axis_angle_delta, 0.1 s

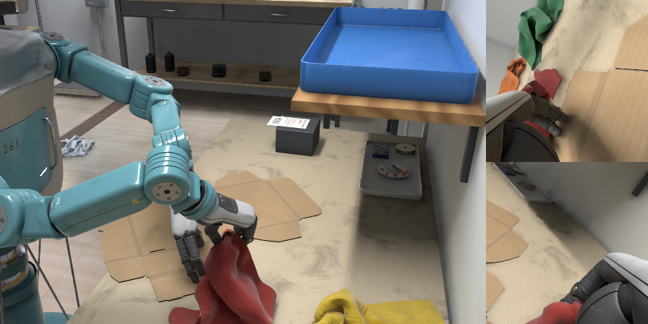R 691 -170 90, -10 21 -97, 90 44 0, 0, tips 16 31 123, 21 45 124, 7 45 124. L 610 -117 17, 32 10 -94, -29 96 1, 93, tips 18 6 124, 25 -106 123, 5 -99 127. Base. Camera 908 -896 621, -23 87 -43, 97 26 -1

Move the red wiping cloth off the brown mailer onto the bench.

right position: -0.1 -0.1 -0.2; rotation: -0.48 0.88 0.00 0.3; thumb: 0.2 2.3 -0.9; index: -0.2 -1.6 -0.9; middle: -0.2 -0.8 -0.5
left position: -0.2 0.1 -0.3; rotation: 0.95 0.29 0.08 2.1; gripper: 9.2; thumb: -0.2 0.2 0.1; index: 0.1 0.4 0.1; middle: -0.1 -0.1 -0.1
base: 0.0 0.0 0.0
